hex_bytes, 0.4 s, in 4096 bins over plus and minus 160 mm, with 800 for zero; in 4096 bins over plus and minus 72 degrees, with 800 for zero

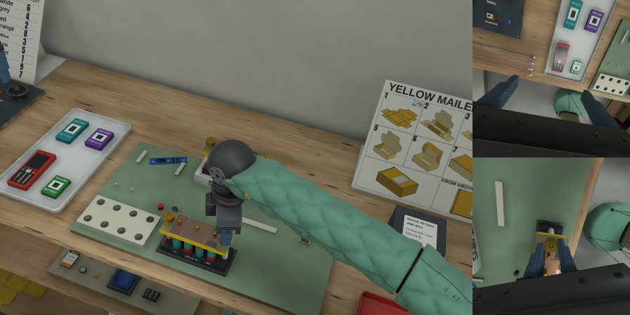R 33 773 576, 0 100 -1, 4 -1 -100, 23. L -515 577 842, 0 100 0, 94 0 -33, 110. Camera 1689, 5 69 72, 100 -7 0

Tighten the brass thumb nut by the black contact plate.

8007FB8088017FCD51DBC800801800800800800000
